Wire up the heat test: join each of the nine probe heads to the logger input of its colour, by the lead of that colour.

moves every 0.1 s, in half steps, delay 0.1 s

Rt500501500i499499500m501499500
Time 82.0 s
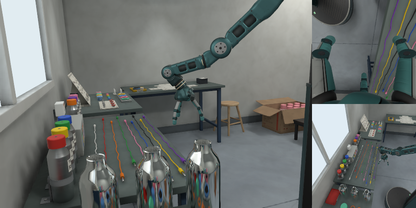C512 R535583554500600500402500521148t500416653i573542653m427542653e576500541

Rt500506500i492495501m508495501
Rt500525506i475486506m525486506
Rt500537507i475486505m525486505
Rt500537504i475486502m525486502
Rt500541496i475486499m525486499
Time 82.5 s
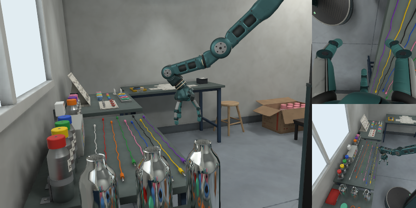C512 R535583554500600500402500521097t500446659i550529658m450529658e576500541

Rt500542487i479488497m521488497
Rt500541481i483490496m517490496
Rt500536474i490494496m510494496
Rt500530472
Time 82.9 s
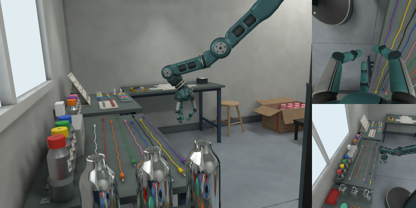C512 R535583554500600500402500521024t500498644i526515654m474515654e576500541

Rt500523476
Rt500517481
Rt500508485
hold
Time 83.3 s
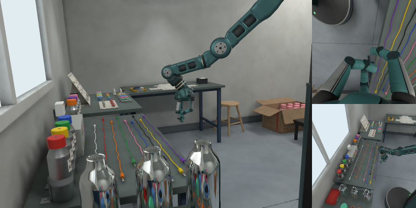C512 R535583554500600500402500521037t500528614i523513653m477513653e576500541

R495510503501496506500t500500494
R487528505505492513500t500500496
R485536507511484520500
R490534508515478523500t500500498
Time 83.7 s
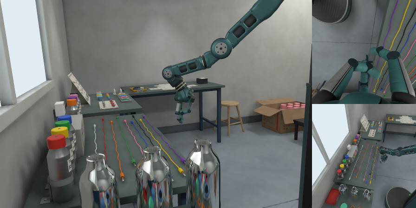C512 R533586555494600502402493517038t500529605i523513653m477513653e578502539

R505516505519478522500
R525494501519482520500
R538478498519486522500t500500501
R542470497521484530500
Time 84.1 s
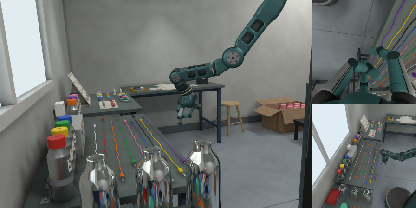C512 R534589556479597512402479502038t500529604i523513653m477513653e591513534

R549460498522482534500t500500502
R558448495524480536500
R562438493524480534500t500500502
R560440493518484527500
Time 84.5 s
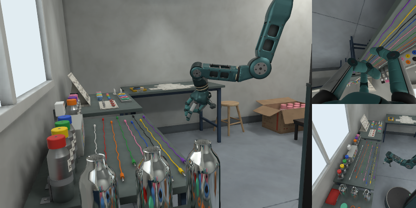C512 R545578556453585524412456482038t500529606i523513653m477513653e625525525

R550450493513488520500
R534466495509492512500
R520480498506496507500
R508492500503498503500
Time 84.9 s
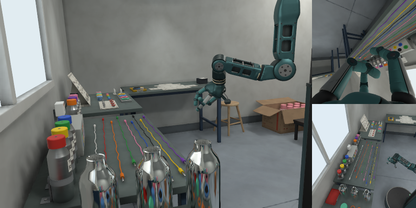C512 R554568554440576527420448470038t500529607i523513653m477513653e639526522

R502498500
hold
R500500500
hold
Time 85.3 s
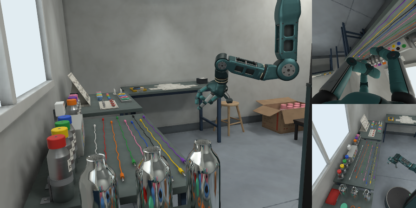C512 R555568554440575527421447470038t500529607i523513653m477513653e640526522

hold
B501500498
B504500488
B509500472
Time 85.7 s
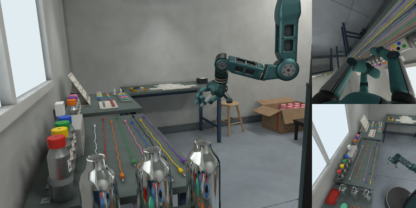C512 R555568555440575528420447470038t500529607i523513653m477513653e640526522

R498500502 B514499456
B518499443
B521499435
R498502502 B523499430
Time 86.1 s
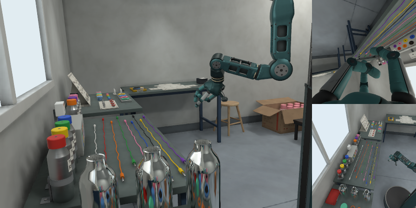C512 R555568572445575537417447483038t500529607i523513653m477513653e633526527

B524498428
B523499431
B520499440
B516499450
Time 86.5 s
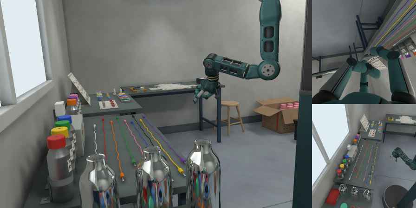C512 R558568595453575547415447500038t500529607i523513653m477513653e626526534

B512499462
B507500479
R501498496 B504500494
B508500501
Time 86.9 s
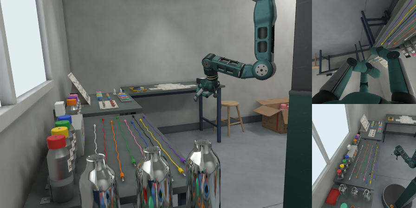C512 R561568603457575550415447507038t500529607i523513653m477513653e624526537

B517500502
B528500501
B538500501
B547500501
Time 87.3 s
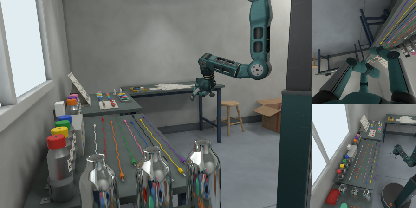C512 R553567608457575551416447506038t500529607i523513653m477513653e615526543

B554500501
B560500500
B564500500
B568500500
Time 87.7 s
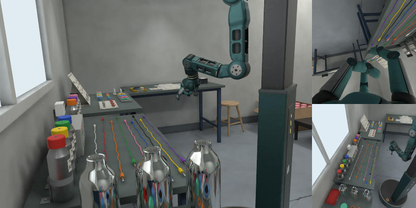C512 R532568624457575550415447506038t500529607i523513653m477513653e595526559

B569500501
B569500501
B567500501
B564500500
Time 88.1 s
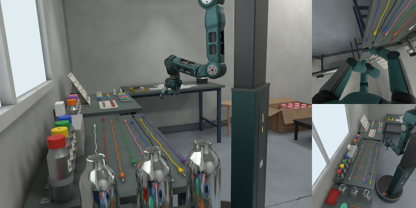C512 R508568642457575550415447506038t500529607i523513653m477513653e572526576

B560500500
B554500500
B546500501
B538500501
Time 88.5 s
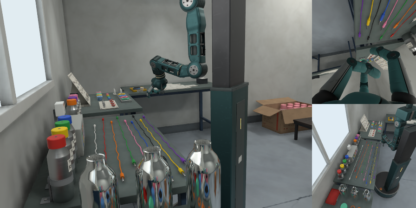C512 R490568656457575550415447506038t500529607i523513653m477513653e553526591

B529500500
B519500500
B508500500
B502500504
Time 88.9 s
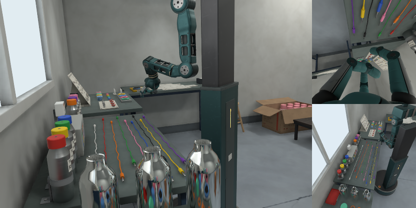C512 R482568661457575550415447506038t500529607i523513653m477513653e547526596

B501500512
B503500523
B506500534
R494502501 B507500544
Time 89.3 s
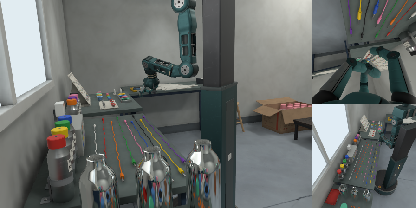C512 R478568657454575547415447501038t500529607i523513653m477513653e545526596

B509500553
B510500560
B511500567
R500500498 B511500573
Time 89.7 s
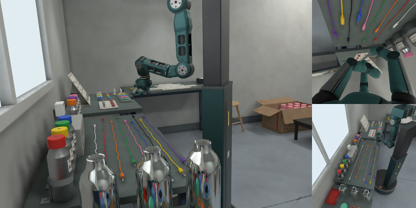C512 R463568644446575539416447486038t500529607i523513653m477513653e540526596

B512501578
B513501581
B513501582
B513501582
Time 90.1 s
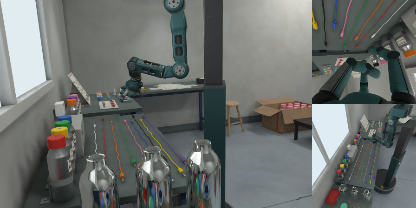C512 R447568623439575525422447467038t500529607i523513653m477513653e534526594

B513501581
B513501578
B512501574
R500500500500498500500 B511501569
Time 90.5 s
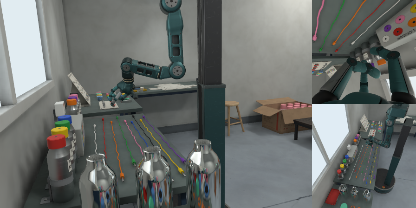C512 R437568599435575510431447450038t500529607i523513653m477513653e528526591

B509501561
B508500553
R502498502 B507500544
B506500535
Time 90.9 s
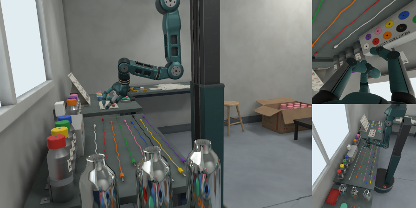C512 R434568581434575499441447439038t500529607i523513653m477513653e525526588

B504500525
B503500514
R500500502500502500500
hold
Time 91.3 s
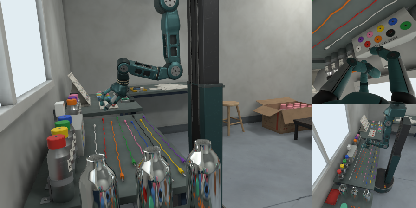C512 R433568576434575496444447436038t500529607i523513653m477513653e524526587

hold
hold
hold
hold
R502482489493504506500
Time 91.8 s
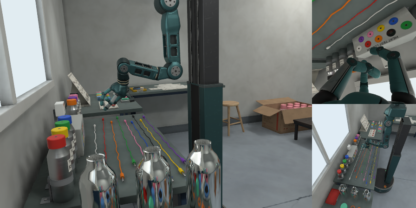C512 R433568576434575497443447437038t500529607i523513653m477513653e524526587

R503460477483510514500
R504438462472514521500
R505422450464518524500
R508408435452520525500
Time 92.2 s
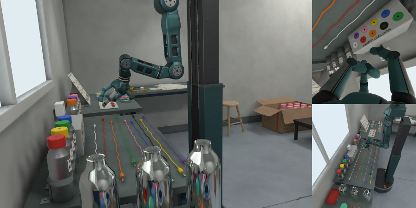C512 R434558570425566492446432450038t500529607i523513653m477513653e527525589

R510400424444522525500
R514402413436520516500
R519412402432516507500
R523432391431512495500
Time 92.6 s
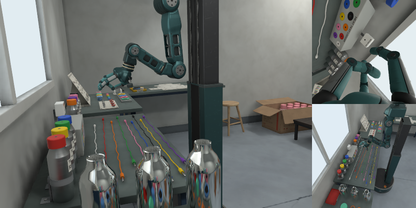C512 R436537553414548481453412492038t500529607i523513653m477513653e527525590

R527452379431510482500
R529474371436508469500
R532490368442504459500
R534498368449504452500
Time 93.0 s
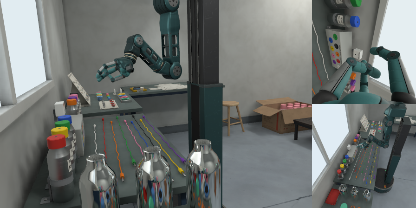C512 R442528526419548465442427536038t500529607i523513653m477513653e519526585

R534500368455506444500
R534500368462508439500
R535502370467512434500
R530504377472516430500
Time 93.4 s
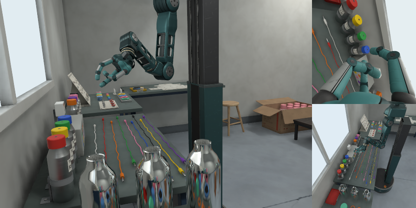C512 R449528498439563452424470558038t500529607i523513653m477513653e507524573

R519504383478520427500
R506508394486526427500
R492516406492530428500
R478524417495532429500
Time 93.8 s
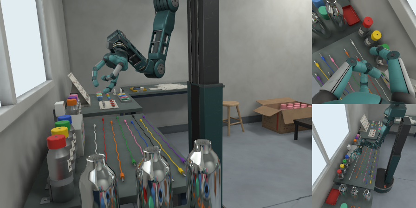C512 R453530474469581450433518572038t500529607i523513653m477513653e495518558

R466532430498534435500
R463542445501530447500
R466550456501526459500
R476548473501518475500
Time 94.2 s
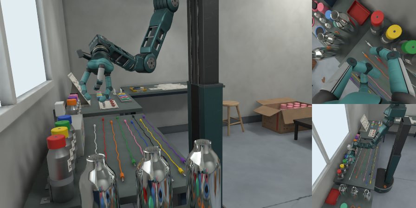C512 R448538460496588453464542583038t500529607i523513653m477513653e486511549

R485538487500510490500
R491520498
R496508501
hold
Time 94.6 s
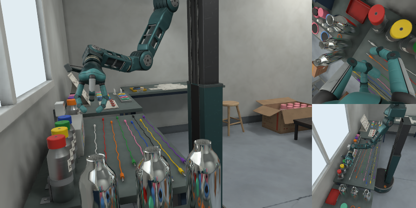C512 R446544457500588453473545585038t500529607i523513653m477513653e485509548

hold
hold
R500506500
R500514500e500514500
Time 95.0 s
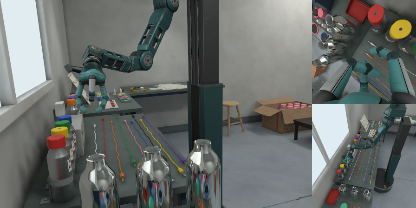C512 R446544457500588453473545585038t500529607i523513653m477513653e485510548

R500524500e500528500
R498534500e498538500
R498542500e500540500
R500552500e500542500
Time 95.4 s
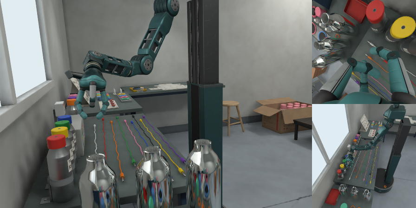C512 R446550457500588453473545585038t500529607i523513653m477513653e485514548

R500550500e500542500
R500542500e500542500
R500542500e500542500
R500540500e500542500
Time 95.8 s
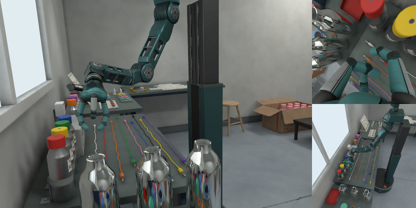C512 R446562457500588453473545585038t500529607i523513653m477513653e485526548

R500542500e500542500
R500542500e500542500
R500540500e500542500
R500542500e500542500
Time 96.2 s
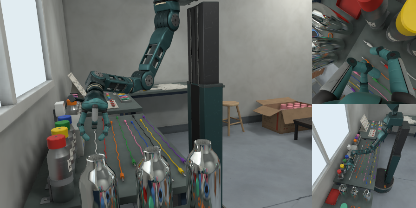C512 R446571457500588453473545585038t500529607i523513653m477513653e485535548

R500540500e500542500
R500540500e500542500
R500542500e500542500
R500542500e500542500
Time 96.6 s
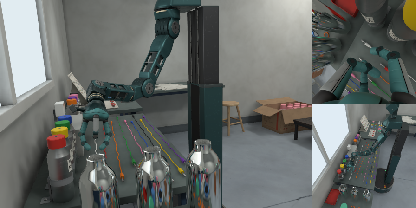C512 R446580457500588453473545585038t500529607i523513653m477513653e485544548

R500542500e500542500
R500540502e500542500
R500540502e500542500
R500542500e500542500
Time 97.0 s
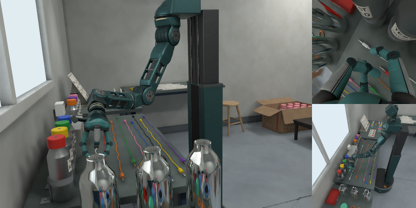C512 R446589457500588453473545585038t500529607i523513653m477513653e485553548

R500542500e500542498
R500540500e500542500
R500536500e500540498
R500528500e498540498
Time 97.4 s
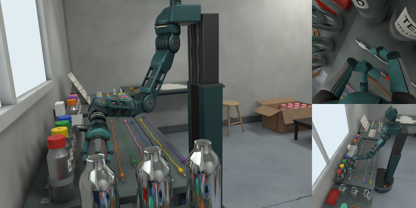C512 R446598457500588453473545585038t500529607i523513653m477513653e485562548

R500516500e498528498
R500508500
R500502500
hold
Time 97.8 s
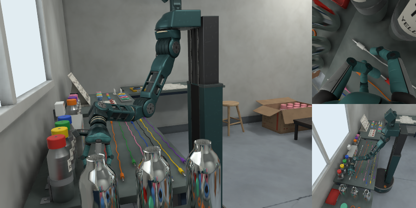C512 R446600457500588453473545585038t500529607i523513653m477513653e485565548

hold
hold
Ri493496500m507496500
hold
hold
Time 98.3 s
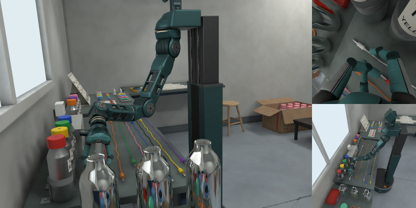C512 R446600457500588453473545585031t500529607i518511653m482511653e485565548

hold
hold
hold
hold
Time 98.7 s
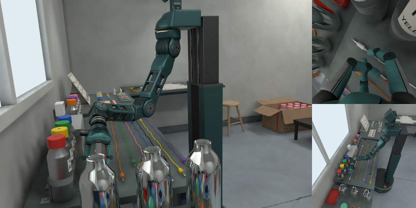C512 R446600457500588453473545585027t500529607i516509653m484509653e485565548

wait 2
R504510481503502493500
R508522463504502489500
R508526461
R505526474
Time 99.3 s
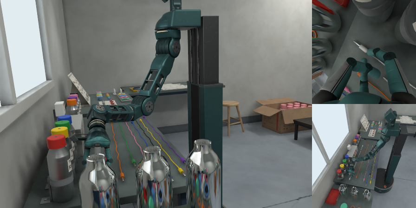C512 R447603453504589455476545586027t500529607i516509653m484509652e484563545

R503522485
R500518492
R499514494
R499512496
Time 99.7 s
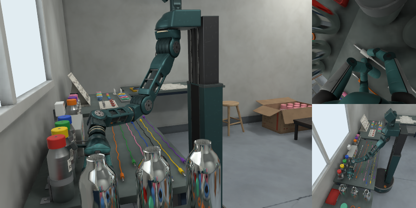C512 R447608449504589454476545586027t500529607i516509653m484509652e483560542

R500508500
R500506500
hold
Rm497502502
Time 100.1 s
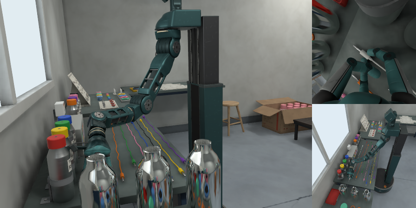C512 R447608449504589454476545586026t500529607i516509653m486508652e482560541

Rm496502503
Rm494503503
Rm494504504
Ri492495500m496503502
Ri480488488m502499501
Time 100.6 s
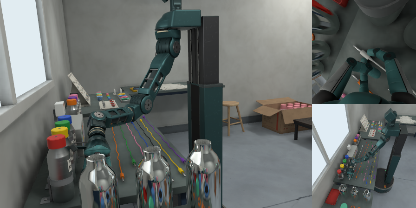C512 R447608449503589454476545586026t500529607i516509653m485509653e482560541

Ri480488487m521488487
Ri480488486
Ri481489485
hold
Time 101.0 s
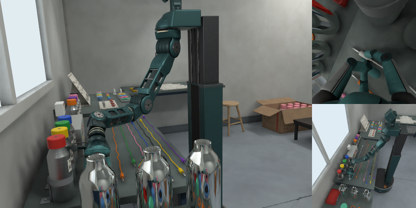C512 R447608449504589454476545586020t500529607i508505650m486508652e482560541

Rm519489488
Rt500500499
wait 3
R502482502500500498500
R505456505
